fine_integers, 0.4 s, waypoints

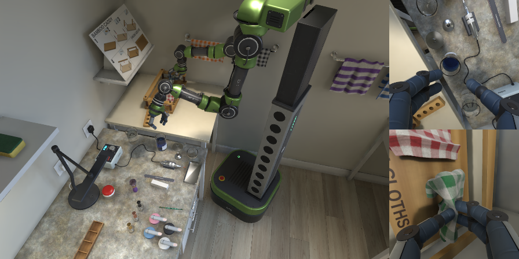R 714 21 109, 55 23 -80, 74 30 60, 0, tips 0 -7 142, 12 8 145, -12 8 145. L 416 476 188, 0 0 -100, 13 99 0, 36, tips 0 27 145, 12 -26 147, -12 -26 147. Base. Camera -340 1166 1219, 41 -55 -73, -80 -60 0
71362,2066,10874,14971,22347,7489,0,0,-702,14188,1151,787,14483,-1152,824,14476,41599,47602,18770,-2106,-31337,44,3579,0,2719,14544,1152,-2572,14662,-1151,-2567,14669,0,0,0

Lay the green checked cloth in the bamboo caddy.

68792,1078,8337,15066,22521,7182,0,0,-59,13892,1151,144,14232,-1151,39,14178,41613,47600,18764,-2107,-31337,42,3611,0,2651,14535,1152,-2538,14652,-1152,-2610,14664,-6,0,-3
